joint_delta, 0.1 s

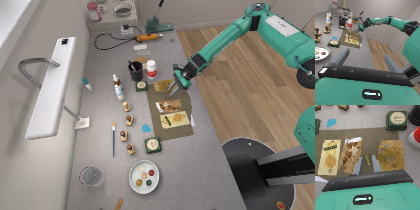R joints 11 89 -30 116 -116 38 25, 542 -479 43, 60 12 -79, 21 -98 1, 28. L joints 38 34 -27 103 120 -76 136, 528 88 205, -22 -96 -18, -96 18 21, 110. Torso joints 522. Camera 681 -1 706, -6 -52 -85, -99 16 -3

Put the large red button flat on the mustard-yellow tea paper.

R503494500494517504467497
